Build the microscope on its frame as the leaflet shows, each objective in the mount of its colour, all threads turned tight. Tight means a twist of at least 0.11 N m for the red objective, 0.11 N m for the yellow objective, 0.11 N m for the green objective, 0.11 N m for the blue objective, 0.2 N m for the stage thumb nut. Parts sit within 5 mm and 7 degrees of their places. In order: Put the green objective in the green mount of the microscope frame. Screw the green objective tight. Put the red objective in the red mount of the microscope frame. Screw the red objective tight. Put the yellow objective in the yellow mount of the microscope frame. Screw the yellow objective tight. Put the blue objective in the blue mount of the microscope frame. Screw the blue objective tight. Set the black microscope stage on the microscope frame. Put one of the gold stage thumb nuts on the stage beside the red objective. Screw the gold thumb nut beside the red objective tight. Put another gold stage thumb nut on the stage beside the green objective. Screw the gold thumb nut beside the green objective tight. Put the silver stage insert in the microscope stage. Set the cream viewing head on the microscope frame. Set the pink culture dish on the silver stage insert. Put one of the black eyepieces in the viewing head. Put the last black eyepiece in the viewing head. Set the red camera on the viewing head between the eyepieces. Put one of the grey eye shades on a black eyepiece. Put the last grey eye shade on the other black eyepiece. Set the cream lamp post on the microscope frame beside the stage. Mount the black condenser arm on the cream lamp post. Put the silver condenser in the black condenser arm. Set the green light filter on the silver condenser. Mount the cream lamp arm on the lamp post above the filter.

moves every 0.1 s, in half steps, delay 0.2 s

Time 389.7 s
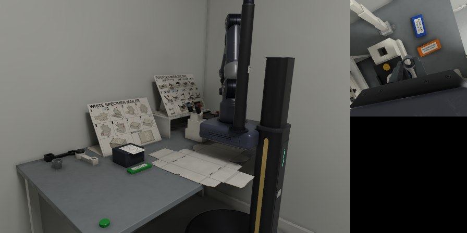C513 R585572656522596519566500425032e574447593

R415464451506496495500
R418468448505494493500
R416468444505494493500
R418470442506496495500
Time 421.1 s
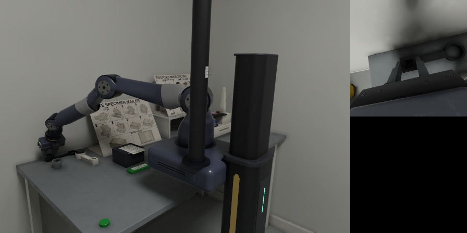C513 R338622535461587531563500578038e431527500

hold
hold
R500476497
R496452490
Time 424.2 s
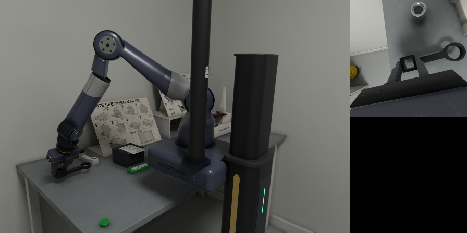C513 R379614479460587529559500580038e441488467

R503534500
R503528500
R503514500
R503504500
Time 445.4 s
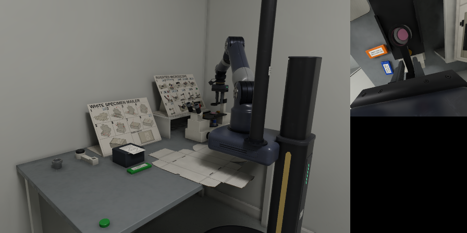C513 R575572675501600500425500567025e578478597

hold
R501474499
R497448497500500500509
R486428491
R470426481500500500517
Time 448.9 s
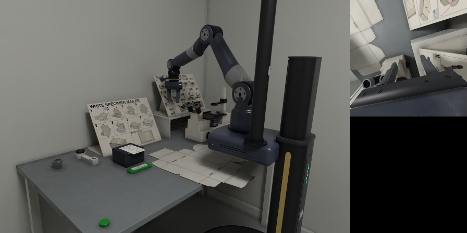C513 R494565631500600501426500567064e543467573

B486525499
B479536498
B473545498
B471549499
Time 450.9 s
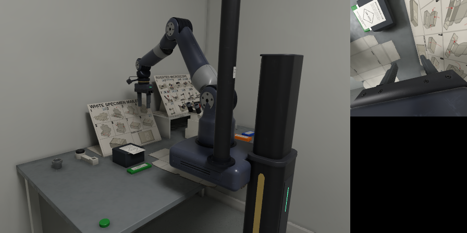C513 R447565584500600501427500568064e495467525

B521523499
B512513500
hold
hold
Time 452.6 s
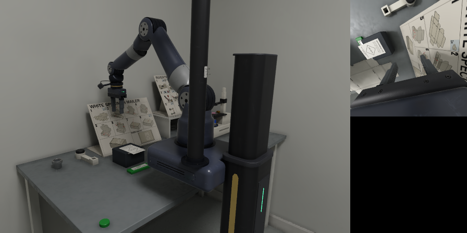C513 R415572566500600501427500568064e469470518

R429530429
R428532428
R428534428
R429534429
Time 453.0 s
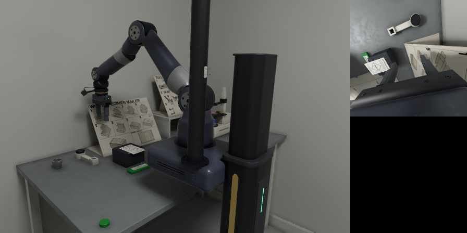C513 R399579550500600500426500567064e459475512

R431534428
R432534429
R431536430
R432540432
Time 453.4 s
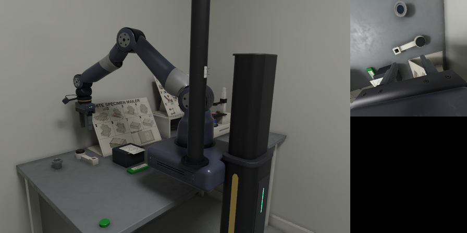C513 R384587534500600500426500567064e448484506

R432546432
R436546436500498503500
R447548445
R462546459
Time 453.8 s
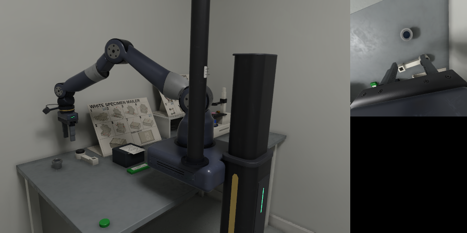C513 R368596519501600500426500567064e438497499

R481532479500500500500
R493516493
R500504500
hold
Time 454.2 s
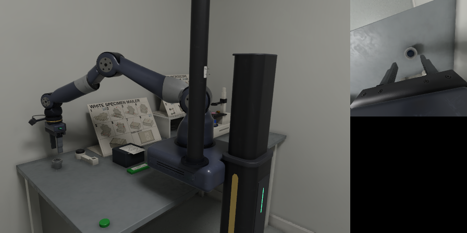C513 R361605512500600500425500567064e434506496

hold
hold
R503498500
hold
R504498502
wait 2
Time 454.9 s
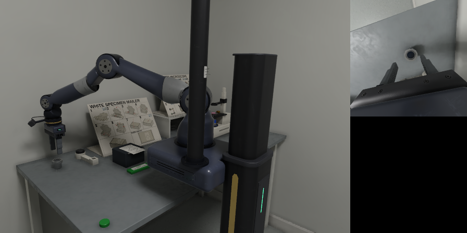C513 R361605512500600500425500567064e434506496

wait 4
R498520504
R494540508
R495548507
R498544504
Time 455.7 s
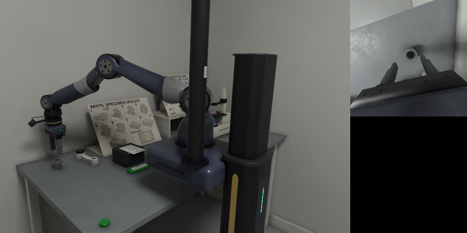C513 R361609512500600500425500567064e433510497

R501536501
R503526500
R501514499
hold
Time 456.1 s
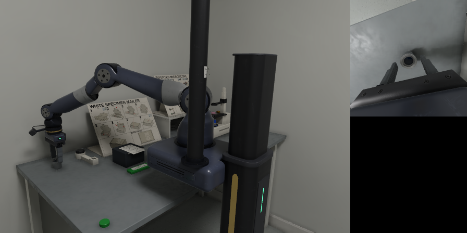C513 R360618513500600500425500567064e431516497

hold
R503496500500500500496
hold
R503498500500500500496
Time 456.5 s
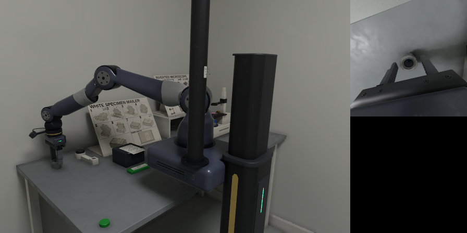C513 R360619513500600500425500567063e431517497

hold
R503498500499500501496
hold
R503498500500500500496
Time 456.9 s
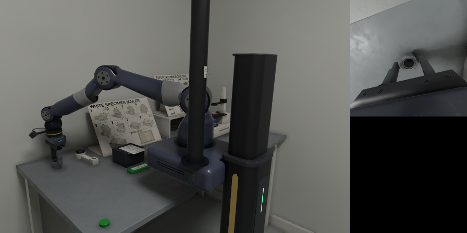C513 R360619513500600500425500567052e431517497

hold
R503498500500500500496
hold
R503498500500500500496
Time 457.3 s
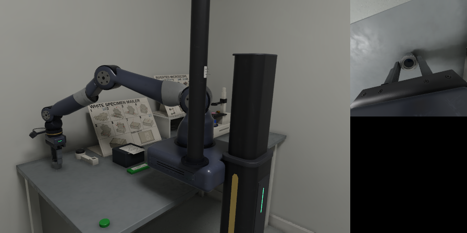C513 R360619513500600500425500567046e431517497

hold
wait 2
R506474503
R514452509
R536434524
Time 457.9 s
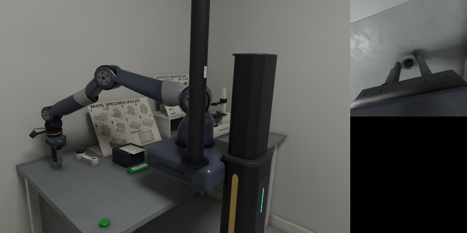C513 R360619513500600500425500567046e432515497

R559432538
R574432549
R581438553
R583442555501500499500
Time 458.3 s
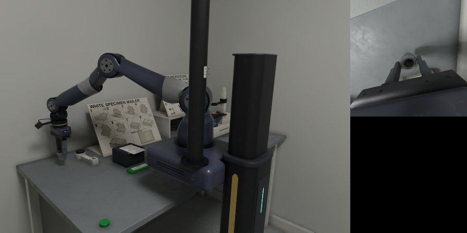C513 R369605519500600500425500567046e439497501

R585442557
R585446557
R584450556
R584450556
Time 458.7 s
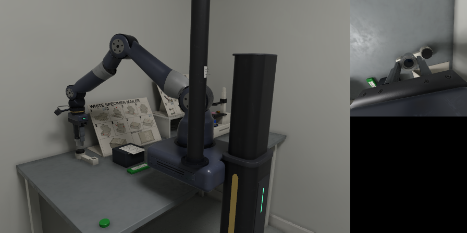C513 R386593531500600500426500567046e451481507

R587448556
R587450556
R588452558
R585452557
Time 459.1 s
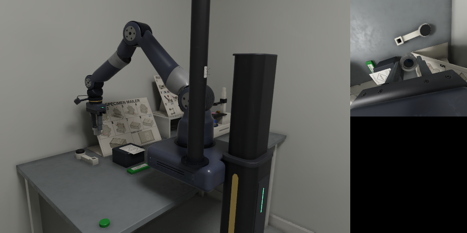C513 R404583544500600500425500567046e464470511

R585452557501502499500
R587454556
R588454558
R585454557
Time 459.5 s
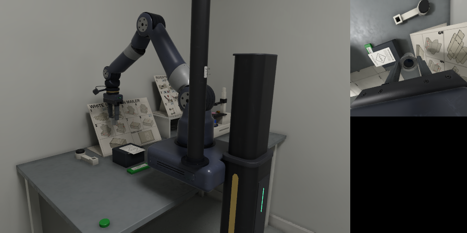C513 R422573557500600501426500567046e476462513

R580458552
R561468539
R543478529
R521488514
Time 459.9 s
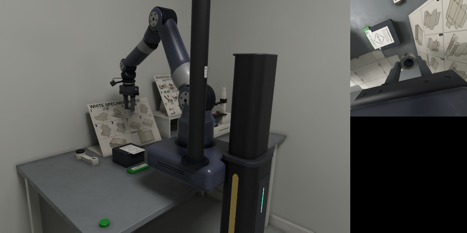C513 R440564569500600501426499567046e487458515

hold
R501498499
hold
hold
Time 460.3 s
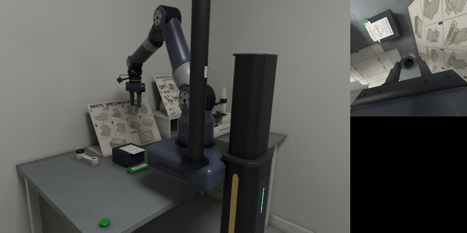C513 R443562571500600501426500567046e488457515

hold
R499500499
hold
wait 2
B497498500
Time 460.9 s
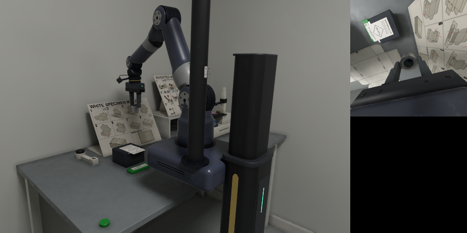C513 R443562571501600501426500567046e488458515

B488492501
B476483501
B465475502
R506496500500500500500 B457469502
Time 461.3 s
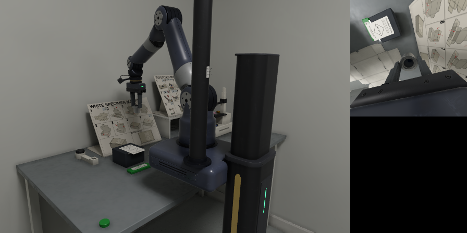C513 R448562570501600501426500567046e494458514

R503498500 B453467502
B454467502
B456469502
B464475502
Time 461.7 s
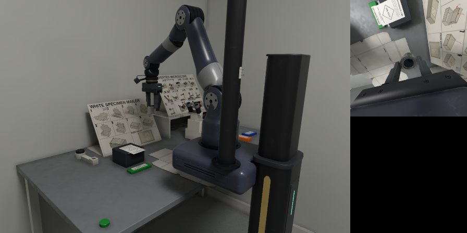C513 R472562567501600501425500567046e517458511

B475482501
B487490501
B500494500
B512489500
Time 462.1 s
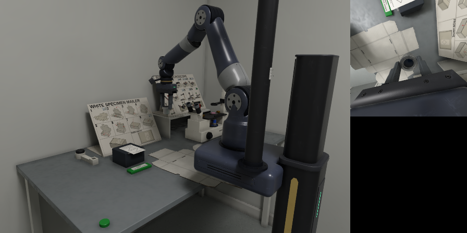C513 R487562565501600501425500566046e531458509

B523477500
B531466500
B536460499
B536460499
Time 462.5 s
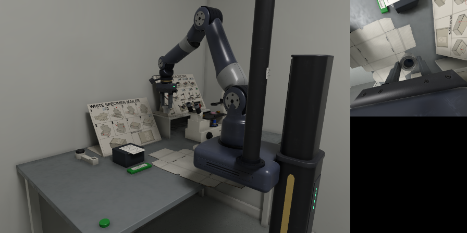C513 R485562577501600501425500566046e531458522

B533465499
B525474500
B515485500
hold
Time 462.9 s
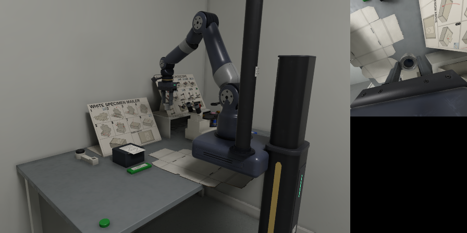C513 R485562599501600501425500567046e530458542

hold
hold
hold
R501500501
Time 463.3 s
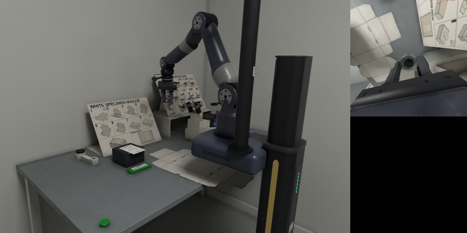C513 R485562599501600501425500567046e530458544

hold
hold
R514478509
R530460521
R552452537
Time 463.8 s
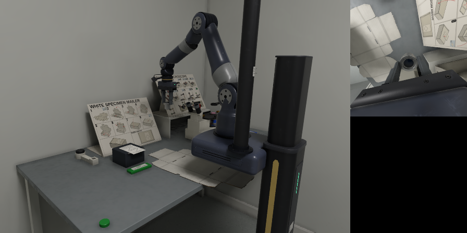C513 R485562600501600501425500567046e531457544

R567454550
R576458558
R579464561501500499500
R579468561
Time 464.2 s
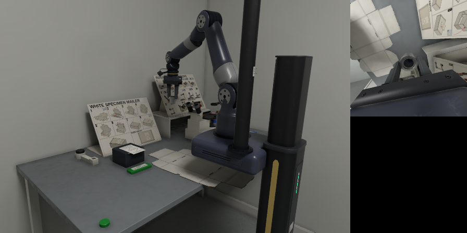C513 R497552609501600501425500566046e538455545

R580472560
R582476561
R580480562
R580484562
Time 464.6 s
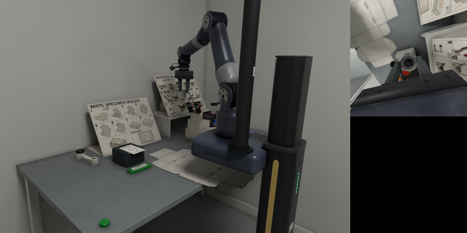C513 R514546623501600501425500566046e545456550

R582486561501500499500
R582490561
R582494561
R580498562
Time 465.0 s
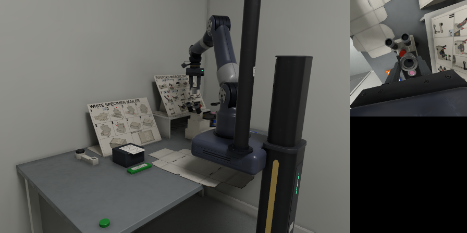C513 R531542637501600502425500566046e550460558

R580506562
R579518561
R575530556501500499500
R557542543
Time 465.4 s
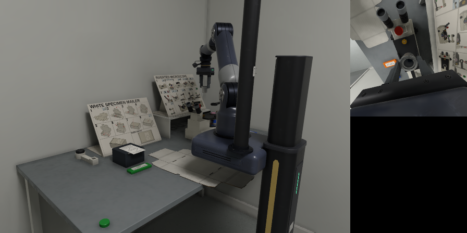C513 R549543651501600502425500566046e557469569

R535548527
R515536511
R505520503
hold
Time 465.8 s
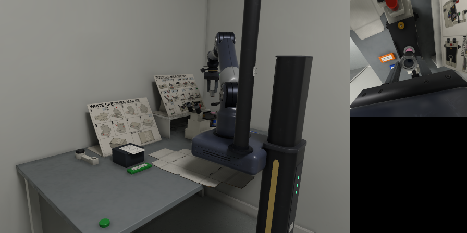C513 R560553659502600502425500566046e561476576

R500500497
hold
hold
hold
hold
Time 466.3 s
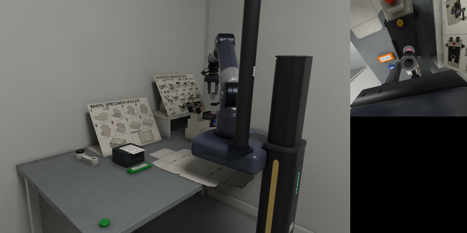C513 R560555660502600502425500566046e561476576

R499496496
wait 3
R500498497
hold
hold
R511510506
R521524514
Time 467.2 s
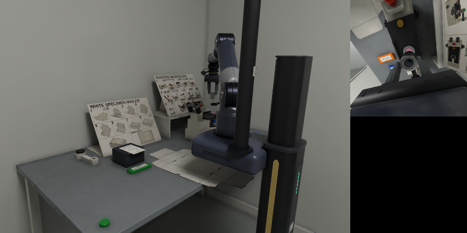C513 R560554659502600502425500566046e561476576

R519530512499502499500
R510526505
R503522500501500499500
R500514500
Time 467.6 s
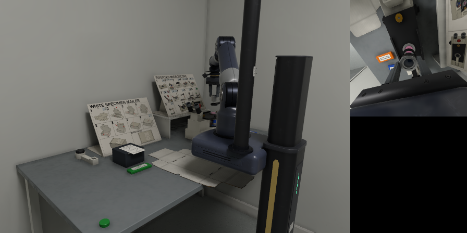C513 R563560662502600501426501567046e562480579

R500512500
R501516499
R501524499
R500528497
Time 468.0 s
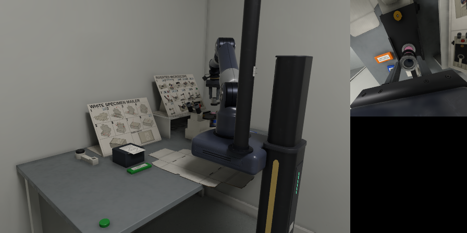C513 R563564662503600502426501567046e562481580

R500522497
R500514497
R500506497
hold
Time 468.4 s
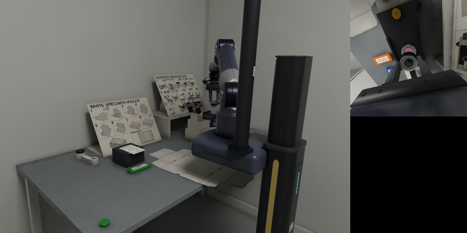C513 R563570662503600502426501567046e562483581

hold
R500498500500500500510
R500498500500500500508
R500498497
hold
